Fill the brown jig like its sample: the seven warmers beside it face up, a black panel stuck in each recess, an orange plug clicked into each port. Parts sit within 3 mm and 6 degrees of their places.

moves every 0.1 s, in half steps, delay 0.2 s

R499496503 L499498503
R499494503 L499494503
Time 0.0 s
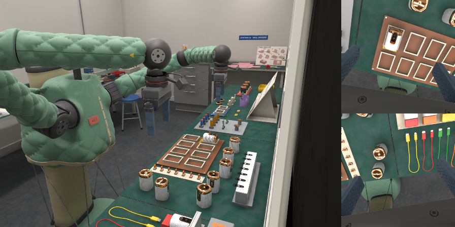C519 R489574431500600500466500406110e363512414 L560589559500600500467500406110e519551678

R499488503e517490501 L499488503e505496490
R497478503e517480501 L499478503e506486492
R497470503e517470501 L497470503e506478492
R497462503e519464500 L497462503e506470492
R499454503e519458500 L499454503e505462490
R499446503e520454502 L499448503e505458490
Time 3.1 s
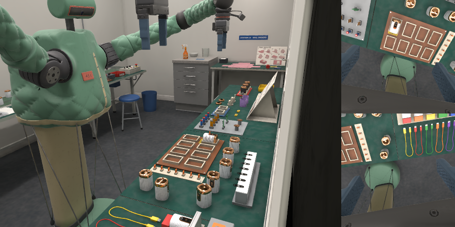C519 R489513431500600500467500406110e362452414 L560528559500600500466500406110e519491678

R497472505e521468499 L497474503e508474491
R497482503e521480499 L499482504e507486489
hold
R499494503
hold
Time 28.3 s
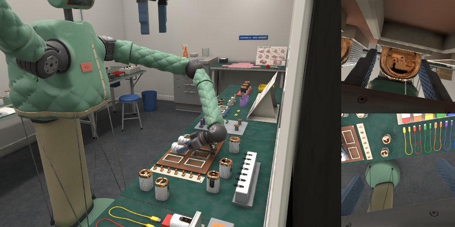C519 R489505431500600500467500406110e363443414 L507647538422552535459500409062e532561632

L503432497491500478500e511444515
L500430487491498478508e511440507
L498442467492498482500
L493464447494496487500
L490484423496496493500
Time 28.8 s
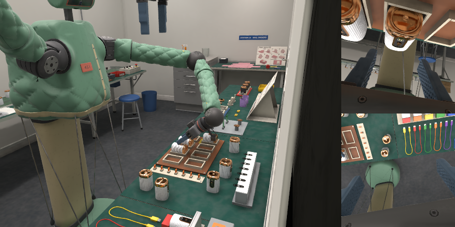C519 R489505431500600500467500406110e362443414 L508633536431566531459500409062e535549637

L488498407499494496500e494514411
L484506400500494500500e490520398
L484506400500494500500e485526396
L483506398498494501500e480530395
L484504400497492499500e478524400
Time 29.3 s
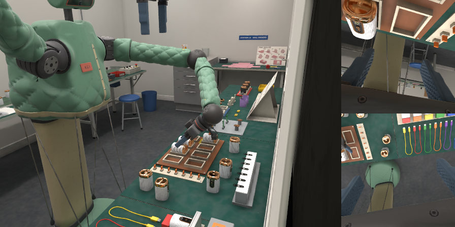C519 R489505430500600500467500406110e363443414 L506630515434571526463500407070e534548621

L484504400499492498500e473524397
L483504396500492500500e466526391
L483506396500494500500e461524393
L485508397497494499500
L485506397497494499500
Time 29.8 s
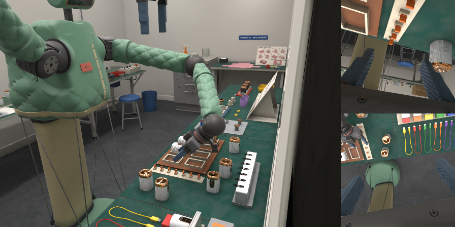C519 R489505431500600500467500406110e363443414 L502632488433570522469500405070e529553596

L486504399499492498500
L485504410
L488504424499494498500
L490502444
L494500468e464510449
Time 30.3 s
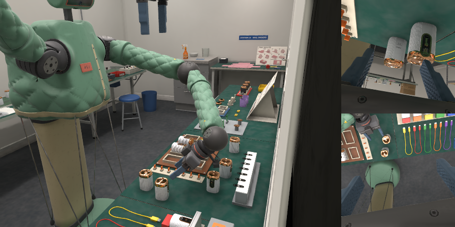C519 R489505431500600500467500406110e363443414 L499634461432571519474500403070e518558571

L496498487498498501500e476506464
Le484508478
hold
hold
L497508503
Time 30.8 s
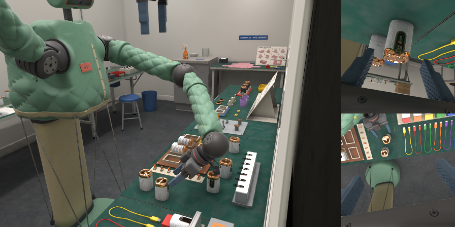C519 R489505431500600500467500406110e363443414 L497635452431571516477500403070e513558563

L490522503500502500500
L483532506
L475534508
L470532510
L466526511
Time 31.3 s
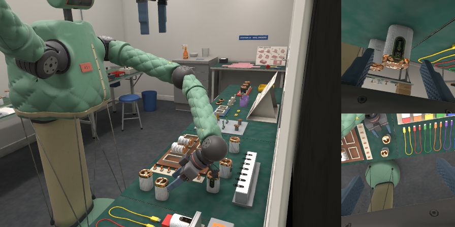C519 R489505431500600500466500406110e363443414 L496639452431571517476500403070e512561562

L468518512
L472510511499500498465
L480502509
L489498504500500500500
hold
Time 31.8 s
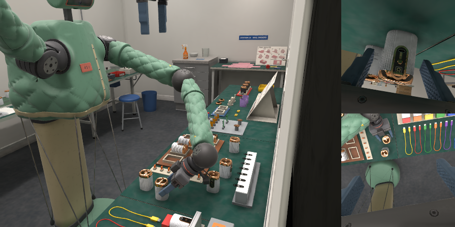C519 R489505431500600500467500406110e363443414 L488646454432571517476500403070e512565565

hold
L497496503
hold
hold
hold
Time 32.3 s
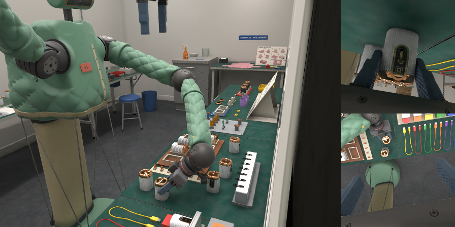C519 R489505431500600500467500406110e363443414 L487646454432571517476500403048e512565565

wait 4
L499488503499500496500
L499480504498498492500
L501472508496492487500
L504470511497484484500
L507472515498476482500e525462532
L508476518498470480500e528458535
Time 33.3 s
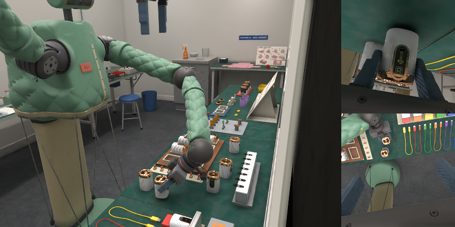C519 R489505431500600500467500406110e363443414 L487644455435575514478500402048e515561568

L509480522498466482500
L508484525499466484500
L508484525501464483500
L507484523503464482500
L508486525503464482500
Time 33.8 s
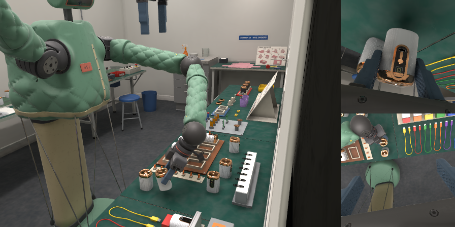C519 R489505431500600500467500406110e363443414 L489639459447585497505500400048e524549581

L508488525505466482500
L511488528507464483500
L509488529507464483500e503438501
L509488529507464483500
L509488529510464484500
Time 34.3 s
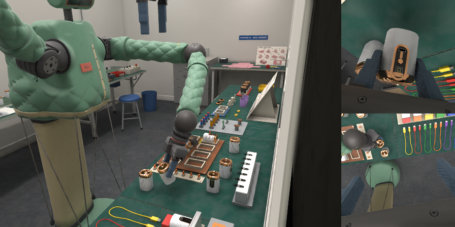C519 R489505431500600500467500406110e363443414 L492636465465593486537500407048e529534588

L507492529510464486500
L507490529510464486500
L508492531512464486500
L510492530513466487500
L508492531513466487500
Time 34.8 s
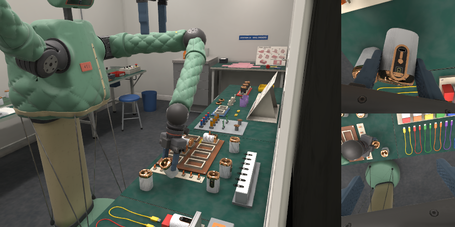C519 R489505431500600500467500406110e363442414 L494634472483597485565500424048e528516587

L506494532515464489500e479462467
L506494532515464489500e479466467
L508494531516464491500
L507492534516464492500
L505496534517464494500
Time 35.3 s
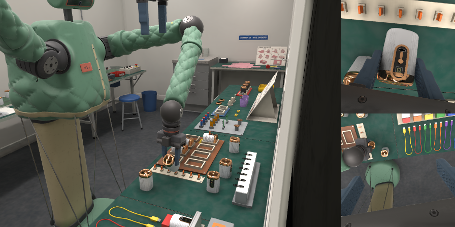C519 R489505431500600500467500406110e363443414 L497634480497600495586500449048e523502581

L505498534517464494500
L505498534517464494500
L502498533518464496500
L502498533518466498500
L502498533518466498500
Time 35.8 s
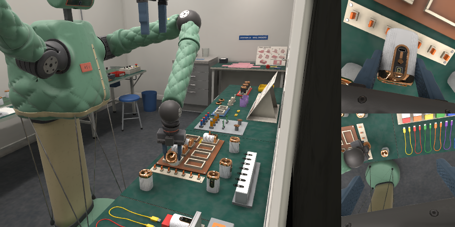C519 R489505431500600500467500406110e363443414 L498634488502599510598500480048e520496577

L503498535519464500500
L500500534519464500500e512538504
L500502534518464503500e519552513
L500502534518464505500e516548510
L500502534518464505500e509536503
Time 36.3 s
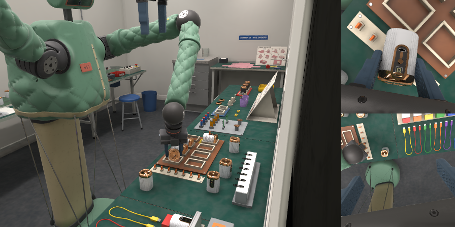C519 R489505431500600500467500406110e363443414 L499634497497596527599500513048e520498577

L497504530516466505500
L497504530517464507500e516548518
L499502530515464508500e526566534
L500504532516464510500e523564532
L500506532514464510500
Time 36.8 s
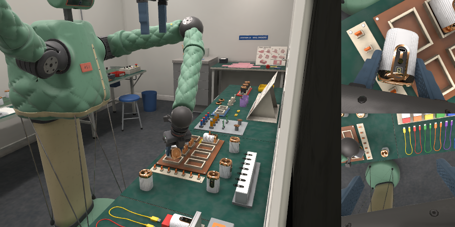C519 R489505431500600500467500406110e363443414 L499636504481590538590500544048e524505581

L497508528514466510500
L496506527514466512500
L496508527513464513500
L498508526511464513500
L498508526511464513500
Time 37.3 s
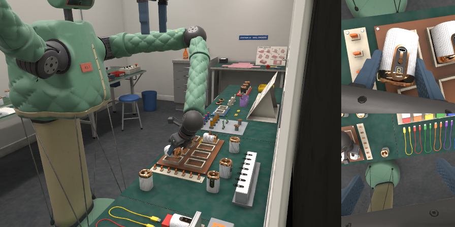C519 R489505431500600500467500406110e363443414 L499638512460582540571500570048e529516591

L499506523509468514500
L499506521506474513500
L499504515505480509500
L499500509504488505500
L497498505501494502500
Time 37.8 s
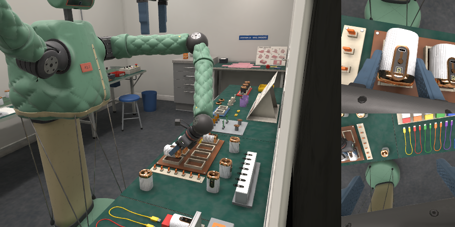C519 R489505431500600500467500406110e363443414 L499641518438572531545500589048e533525603

hold
hold
hold
hold
hold
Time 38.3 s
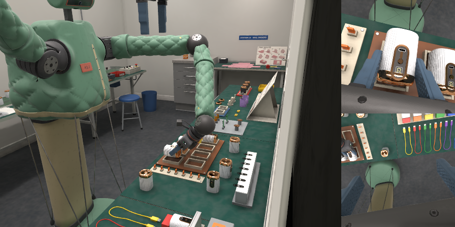C519 R489505431500600500467500406110e363443414 L499641518436571529541500591048e533525604

hold
L500498500
hold
hold
hold
L499502504501500502500
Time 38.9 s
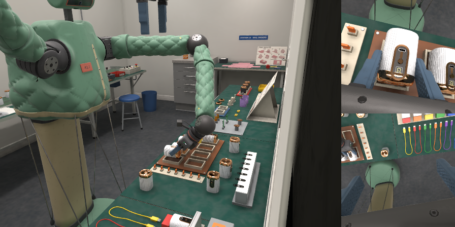C519 R489505431500600500467500406110e363443414 L499641518436571529541500591048e533525604

L499510504
L499516503501500502500
L499518503501500502500
L499518503
L499516503e498538494
L499510503e499540504
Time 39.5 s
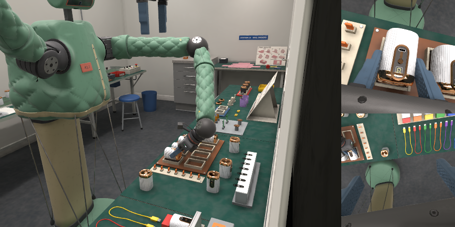C519 R489505431500600500467500406110e363443414 L499645518435570530541500591048e533529603

L499504503500500500514e499538504
L498500501
hold
L499500503
L499498503
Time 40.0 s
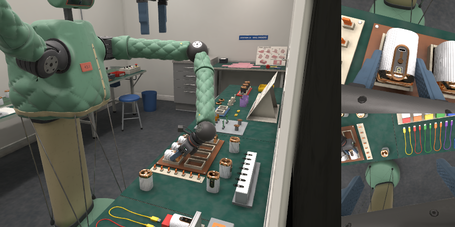C519 R489505431500600500467500406110e363443414 L499648518435570530541500591062e533535605

hold
hold
hold
L499488503497500497500
L500476500495500491508
L503456497493504485500
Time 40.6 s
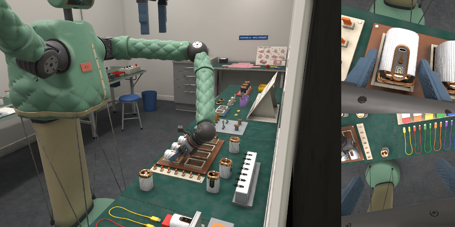C519 R489505431500600500467500406110e363443414 L499648518435570530541500591062e533535605

L502440493492510484500
L503420482491518484500
L502412474491526486500
L503410465494534489500
L506416460496538493500
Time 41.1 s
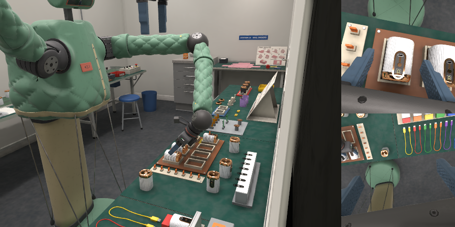C519 R489505431500600500467500406110e362443414 L500636516445578529548500588070e533521605

L509428457497540497500
L513438458497540497500e476474434
L517448455496540495500e474476433
L520458453494538496500
L524470450495540497500
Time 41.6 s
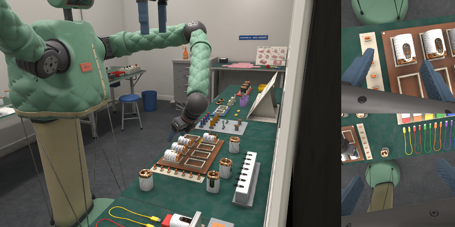C519 R489505431500600500467500406110e363443414 L502616505462583541574500567070e529508593

L529480448495540497500
L533492447495540497500
L538502441492540496500
L541514438492540496500
L545524439493540498500
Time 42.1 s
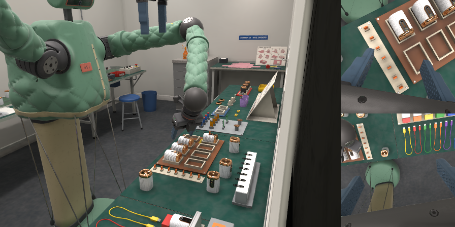C519 R489505431500600500467500406110e363443414 L509610491481586548593500537070e523505579

L549534438493540498500
L552544434493540498500e464558423
L554554434493538498500e461564425
L555562436494538500500e464588436
L553560443494534500500e471604449
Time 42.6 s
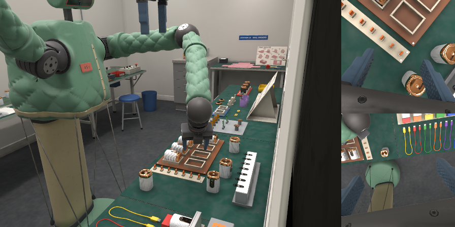C519 R489505431500600500467500406110e363443414 L523619472501589546600500498070e514516560

L545556452494528500500e467594452
L533542466496520499500e467570456
L518522479497512499500
L508510493497506499500
hold
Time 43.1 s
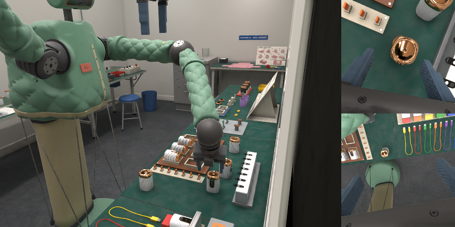C519 R489505431500600500467500406110e363443414 L535632459510590542597501474070e510531552

hold
hold
L499512504500504500500e489540491
L499526509500510500500e494558496
L500536513500510500500e493556498
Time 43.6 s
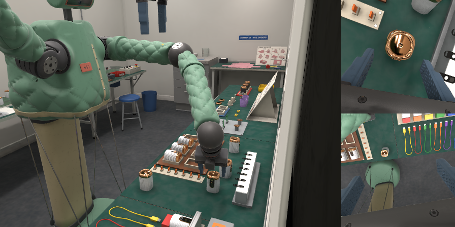C519 R489505431500600500467500406110e363443414 L536633458512591540596500471070e509532551

L502538514499508498500
L503534516
L502528520500502500500
L505520522
L504512518500502500465
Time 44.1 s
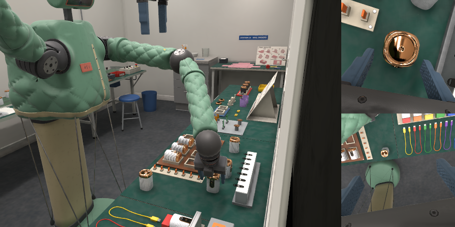C519 R489505431500600500467500406110e363443414 L536643460515591540594500465070e510540554

hold
L500498506
hold
L499496504
hold
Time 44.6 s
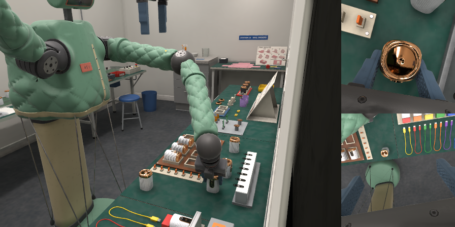C519 R489505431500600500467500406110e363443414 L537646463515590540593500464048e511541556

hold
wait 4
L499494503
hold
hold
hold
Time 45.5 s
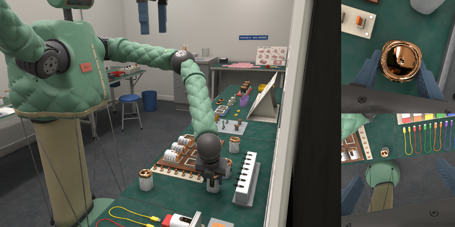C519 R489505431500600500467500406110e363443414 L538646463515590540593500464048e512541556

L497486503496500501500
L497476503490500503500
L499464504483502506500
L498456507478506509500
L498456513475512513500
L497466522475518513500
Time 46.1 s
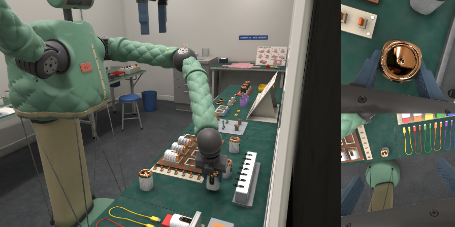C519 R489505431500600500467500406110e363443414 L537643463514593534593500463048e515538561

L499480528475524513500
L498488532477528514500
L497494537478530516500
L497494537478530516500
L497494537480530517500
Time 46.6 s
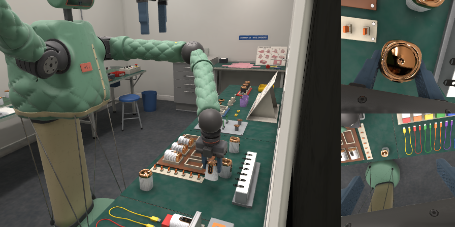C519 R489505431500600500467500406110e363443414 L537636469507599510585500447048e526533581

L495496537480530517500
L493496538481528519500
L496496539483528520500
L494496540485530520500
L494498540484530522500
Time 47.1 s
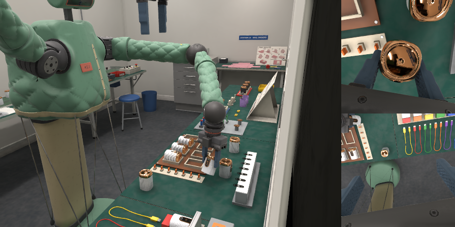C519 R489505431500600500467500406110e363443414 L536635478492599492567499426048e532539603

L494498540487530523500
L494500540488530523500
L493498542488530523500
L493498542489528525500
L495500544491528524500
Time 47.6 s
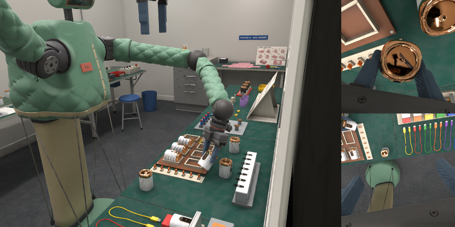C519 R489505431500600500467500406110e362443414 L535636489467593485542500409048e534551620

L493500542494530525500
L493500544494530525500
L495500544495530525500
L495502548498530526500
L494500546498530526500
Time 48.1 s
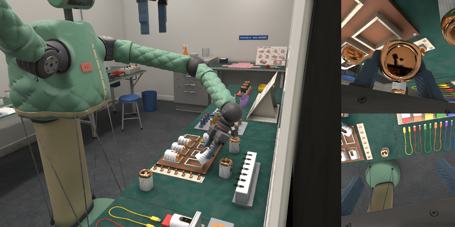C519 R489505431500600500467500406110e362443414 L534636499446583489520500402048e533558624

L494502546500530525500e491526471
L497504547502530527500e490522463
L497504547502530527500
L497504547504528526500
L497506547506530523500
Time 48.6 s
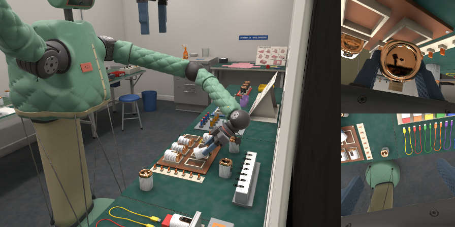C519 R489505431500600500467500406110e362443414 L533638512425566508490500401048e531566622

L497506547506530523500e491510448
L498504545507528523500e495492445
L500500538508522518500e496486444
L500500527506516513500e495492451
L500500519502510508500e496494457
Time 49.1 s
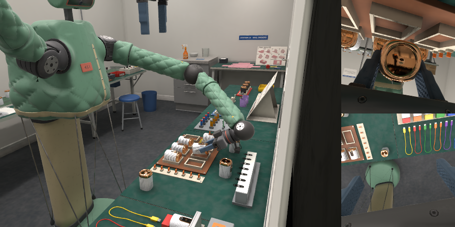C519 R489505431500600500467500406110e362443414 L532640523417547531465500406048e530566614

L499498511501506502500e495500472
Le495506478
L499498503500500500500
hold
hold
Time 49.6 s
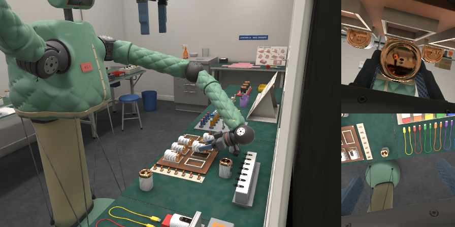C519 R489505431500600500467500406110e362443414 L533640526418543538458500409048e530563612

L499502503e494506475
L499510503499500498500e494502470
L499516503e494502468
L497520503499500498500e492506469
L499518503e490512470
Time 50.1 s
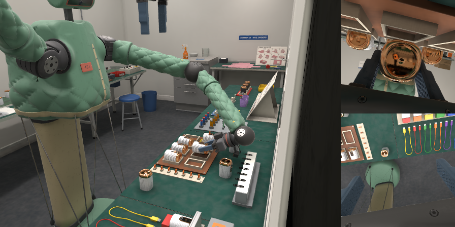C519 R489505431500600500467500406110e362443414 L533642526418543537459500409048e530563611

L499514503
L499510503
L499506503500500500514
hold
hold
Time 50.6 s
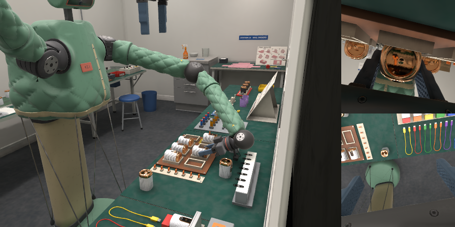C519 R489505431500600500467500406110e362443414 L533647526418543537459500409048e529563608

hold
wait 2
L499496503499500498500
L499490503496500495500
L499478503495500491500
L501458502493500485500
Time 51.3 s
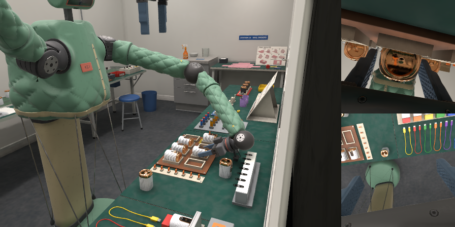C519 R489505431500600500467500406110e362443414 L533647526418544537459500409062e529563608

L503442501491500478500
L506434504486500471500e518434534
L512432504484498465508e517424539
L524448509484496465500
L535468516484496465500
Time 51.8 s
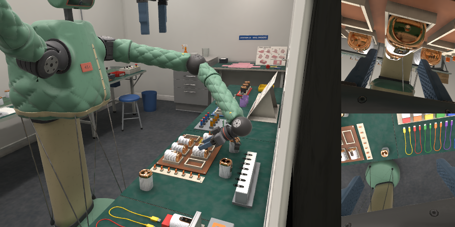C519 R489505431500600500467500406110e362443414 L533637526427559534458500409062e534551617

L546490525485496467500
L554500529484494465500
L559508533484494465500
L559506533484494465500e501478542
L559508533486494465500
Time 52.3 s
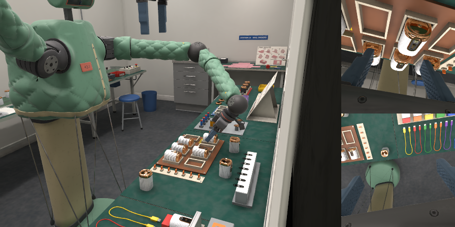C519 R489505431500600500467500406110e363443414 L545630531451585520463500407070e536535635

L559506531486494465500
L559504531486492465500
L559504531488492464500
L554504529489494468500
L546504525491496471500
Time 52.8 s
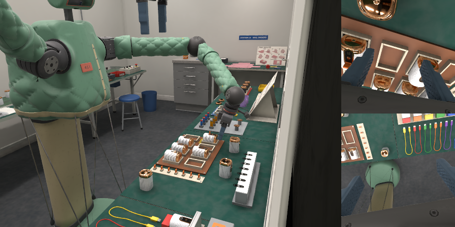C519 R489505431500600500467500406110e362444414 L560632539477597507468500405070e536530647

L532502519493498479500
L519498513496498487500
hold
L501498504
hold
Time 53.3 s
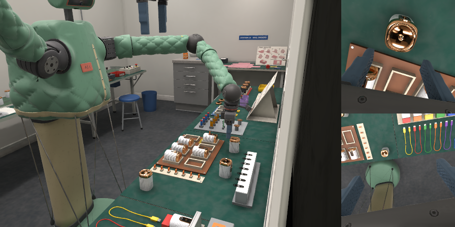C519 R489505431500600500467500406110e362444414 L570634544499600500471500404070e534527655

hold
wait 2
L508502499e503508478
L518508496500502500500
L523516494
L523520494500502500500
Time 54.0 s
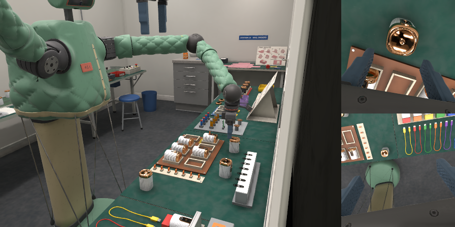C519 R489505431500600500467500406110e362444414 L572635544500600500471500404070e535527655

L520524496499502498500
L512526498499502498500
L503520501
L499514503500500500465
L499506503
